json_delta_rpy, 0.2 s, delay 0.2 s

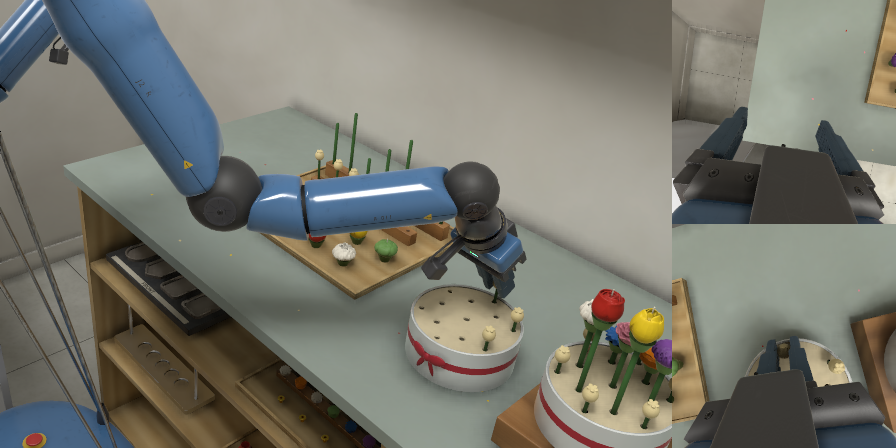R 555 -571 108, 51 -6 -86, -10 -100 1, 17. L 400 238 194, 41 3 -91, -2 -100 -4, 94. Base. Camera -297 -1005 739, 63 58 -52, 71 -70 8

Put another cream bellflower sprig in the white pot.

{"right": {"position": {"x": -0.2, "y": 0.1, "z": -1.2}, "grip": 0.00}}
